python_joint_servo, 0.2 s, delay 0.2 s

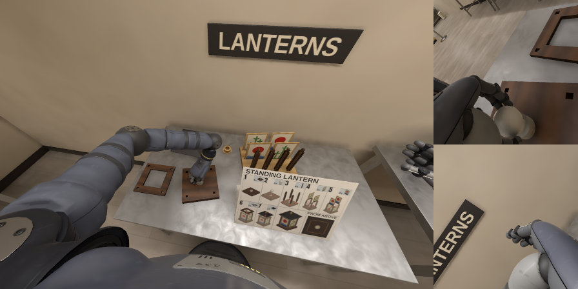R joints -12 21 56 134 81 -63 65, 409 -393 487, 66 75 -2, 75 -65 -8, 96, tips 15 -12 123, 21 106 124, 4 106 125, -13 107 122, -28 104 102. L joints 66 22 -102 72 90 -98 -156, 440 179 92, 0 0 -100, 87 -49 0, 42, tips 15 -16 124, 24 -73 126, 6 -74 126, -10 -43 56, -22 -42 51. Torso joints 838. Base. Head 12 50. Camera 125 16 764, 62 13 -77, 21 -98 0
right.servo_j([-0.208, 0.368, 0.975, 2.337, 1.407, -1.107, 1.138])
right.gripper.move(0.096)
right.move_thumb(0.015, -0.012, 0.123)
right.move_index(0.021, 0.106, 0.124)
right.move_middle(0.004, 0.106, 0.125)
right.move_ring(-0.013, 0.107, 0.122)
right.move_little(-0.028, 0.104, 0.102)
left.servo_j([1.154, 0.390, -1.780, 1.260, 1.563, -1.707, -2.719])
left.gripper.move(0.042)
left.move_thumb(0.015, -0.016, 0.124)
left.move_index(0.024, -0.073, 0.126)
left.move_middle(0.006, -0.074, 0.126)
left.move_ring(-0.010, -0.043, 0.056)
left.move_little(-0.022, -0.042, 0.051)
torso.move(0.838)
base.move(0.000, 0.000, 0.000)
head.move(0.211, 0.881)

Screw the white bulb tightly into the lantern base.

right.servo_j([-0.209, 0.367, 0.976, 2.336, 1.409, -1.107, 1.136])
left.servo_j([1.059, 0.543, -1.587, 1.229, 1.799, -1.513, -2.177])
left.gripper.move(0.049)
left.move_thumb(0.015, -0.015, 0.124)
left.move_index(0.023, -0.080, 0.125)
left.move_middle(0.007, -0.078, 0.125)
left.move_ring(-0.010, -0.041, 0.064)
left.move_little(-0.022, -0.041, 0.056)
head.move(0.209, 0.881)
